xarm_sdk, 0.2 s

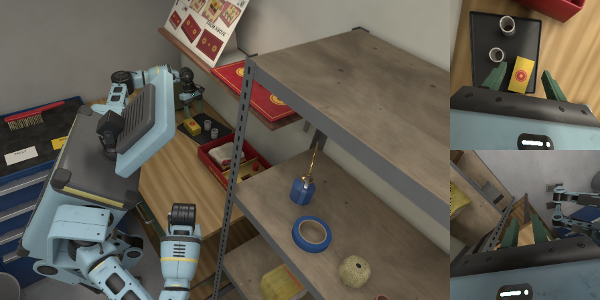R 352 -210 151, 0 0 -100, -100 -8 0, 26. L 408 596 128, 22 -31 -93, -82 -58 0, 70. Base. Camera 354 -795 1182, 12 72 -68, 99 -9 9
right.set_servo_cartesian([352.2, -210.0, 151.1, -180.0, -0.2, -85.5])
right.set_gripper_position(201)
left.set_servo_cartesian([407.6, 596.0, 127.6, -180.0, -22.3, -54.6])
left.set_gripper_position(543)
base.move(0.0, 0.0, 0.0)

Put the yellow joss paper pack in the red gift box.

right.set_servo_cartesian([352.4, -209.9, 151.3, -180.0, -0.3, -85.5])
left.set_servo_cartesian([393.8, 610.5, 109.6, -180.0, -22.3, -59.1])
base.move(-0.2, 0.1, 0.0)
